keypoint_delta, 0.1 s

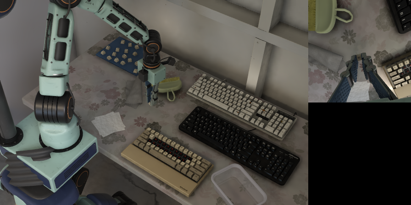R -7 1255 1262, -1 100 1, 64 1 -77, 12. Base. Camera 1332, 0 71 70, 100 0 0

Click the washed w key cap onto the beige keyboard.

R507501440507500487495499509 B500500500
